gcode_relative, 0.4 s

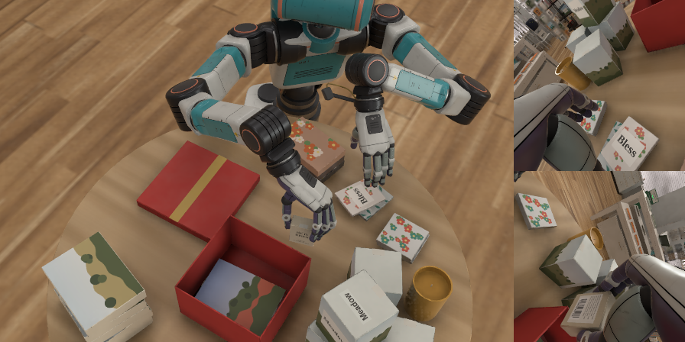R 742 -215 207, 36 -20 -91, 49 87 1, 45, tips 16 14 122, 21 74 123, 4 75 123, -12 67 119, -28 69 108. L 557 -23 121, 0 0 -100, -100 0 0, 93, tips 15 10 122, 21 -103 119, 4 -105 123, -13 -106 119, -28 -102 98. Camera 1309 -455 1204, -58 14 -80, 22 97 1

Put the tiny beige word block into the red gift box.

T1 G91 G1 X19.9 Y-73.9 Z-18.2 A0.0 B0.0 C0.1 S29.8
T1 M100 (thumb) -0.6 -5.7 2.1
T1 M100 (index) 0.5 1.8 0.9
T1 M100 (middle) 0.6 1.0 0.5
T2 G91 G1 X1.4 Y2.6 Z-0.6 A0.0 B0.0 C0.1 S93.1
